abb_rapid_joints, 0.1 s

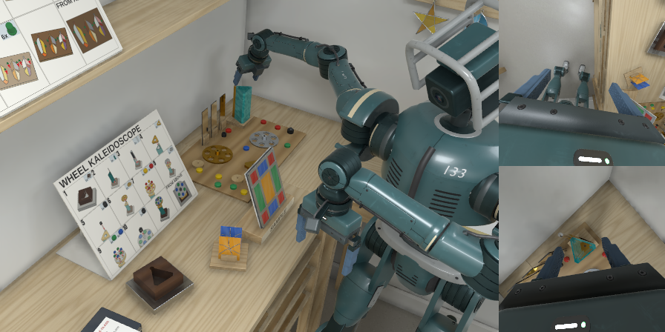R joints 86 131 -103 44 97 -55 15, -172 -862 186, -9 -43 -90, -98 20 0, 72. L joints 103 8 -80 87 -77 102 -99, 415 -31 341, 0 0 -100, 0 -100 0, 110. Torso joints 452. Base. Camera 1119 415 1145, -58 -55 -60, -72 69 6
T_ROB_R: MoveAbsJ [86.2,131.2,-103.1,43.5,96.8,-55.5,15.2], vmax, fine, tool0;
T_ROB_R: g_MoveTo 72.0;
T_ROB_L: MoveAbsJ [103.2,8.4,-80.2,87.0,-77.3,102.1,-98.9], vmax, fine, tool0;
T_ROB_L: g_MoveTo 110.0;
Set_torso [452.3];
Set_base [0.0,0.0,0.0];

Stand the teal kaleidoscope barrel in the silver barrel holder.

T_ROB_R: MoveAbsJ [86.8,131.4,-103.9,43.9,96.4,-54.9,15.6], vmax, fine, tool0;
Set_base [0.0,0.3,0.0];
